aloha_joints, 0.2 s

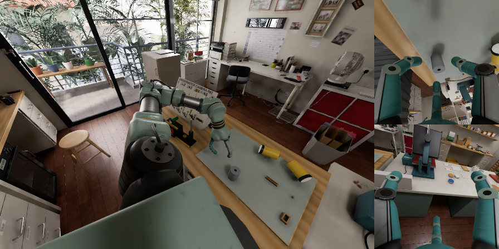R joints 137 54 106 124 47 129 58, 272 -544 279, 95 10 -29, 2 -97 -25, 142, tips 0 -82 147, 71 41 147, -71 41 147. L joints 65 83 -80 118 -106 69 40, 388 363 146, 16 -34 -93, 88 47 -2, 68, tips 0 42 146, 36 -21 147, -37 -21 146. Torso joints 489. Base. Head 66 41. Camera 57 77 673, 30 69 -66, 92 -40 0
[1.129, 1.451, -1.393, 2.053, -1.856, 1.212, 0.694, 0.48, 0.000, 0.042, 0.146, 0.036, -0.021, 0.147, -0.037, -0.021, 0.146, 2.397, 0.934, 1.842, 2.156, 0.828, 2.255, 1.011, 1.00, 0.000, -0.082, 0.147, 0.071, 0.041, 0.147, -0.071, 0.041, 0.147, 0.489, 0.000, 0.000, 0.000, 1.158, 0.720]

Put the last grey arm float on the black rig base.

[1.069, 1.388, -1.400, 2.009, -1.731, 1.090, 0.523, 0.48, 0.000, 0.042, 0.146, 0.037, -0.021, 0.147, -0.037, -0.021, 0.146, 2.398, 0.934, 1.841, 2.156, 0.827, 2.255, 1.011, 1.00, 0.000, -0.082, 0.147, 0.071, 0.041, 0.147, -0.071, 0.041, 0.147, 0.489, 0.000, 0.000, 0.000, 1.158, 0.720]
